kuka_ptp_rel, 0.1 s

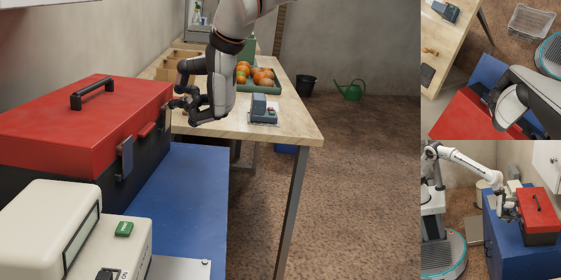R joints -52 35 72 -20 55 136, 573 630 157, 29 81 -52, 17 -57 -80, 0, tips 29 62 114, 24 68 177, 9 62 106, -14 57 93, -31 55 85. Torso joints 521. Camera -168 523 396, 92 3 -39, 6 -100 7

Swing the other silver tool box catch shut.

PTP_REL {A1 0.96, A2 -2.80, A3 3.96, A4 0.94, A5 -1.50, A6 -0.69}
